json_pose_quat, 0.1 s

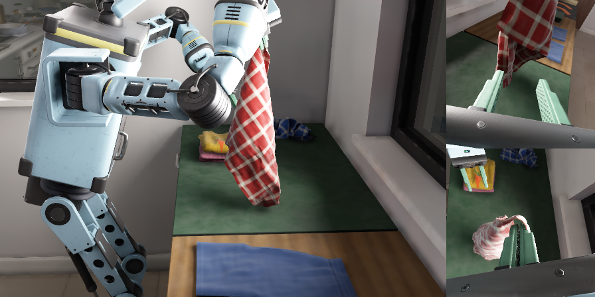R 489 -120 1297, 25 62 -75, 92 9 39, 2. L 413 96 1044, 27 -89 -37, -96 -28 -1, 47. Base. Camera 302 -1441 1533, 6 92 -38, 100 -6 0
{"right": {"position": [0.489, -0.120, 1.297], "rotation": [0.098, -0.580, -0.733, -0.342], "gripper": 0.002}, "left": {"position": [0.413, 0.096, 1.044], "rotation": [0.333, 0.659, -0.499, 0.454], "gripper": 0.047}, "base": [0.000, 0.000, 0.000]}

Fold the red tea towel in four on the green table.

{"right": {"position": [0.484, -0.120, 1.297], "rotation": [0.115, -0.566, -0.743, -0.337], "gripper": 0.000}, "left": {"position": [0.422, 0.100, 1.046], "rotation": [0.351, 0.636, -0.536, 0.430]}}
